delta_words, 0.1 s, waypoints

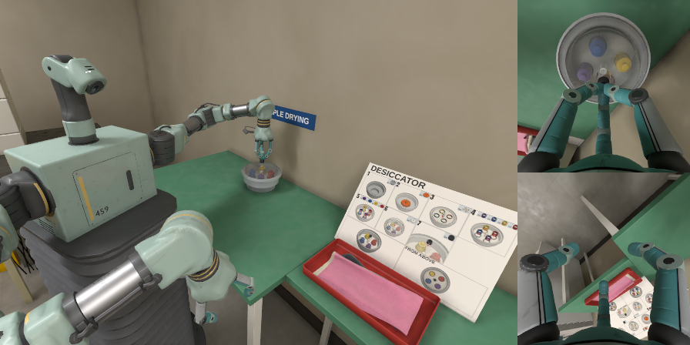R -60 480 379, 18 92 35, 44 -39 81, 80, tips 0 -48 147, 41 24 147, -42 24 147. L 32 459 1118, 1 100 0, -19 0 98, 0, tips 0 6 146, 5 -2 146, -5 -3 146. Base. Camera 616, 1 44 90, 100 -3 0

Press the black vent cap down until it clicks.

R right 0 tipaway 0 open 1t500500500i500500500m500500500 L up 5 near 1 tipaway 0 open 30t500478485i472516476m529517475 B500500500
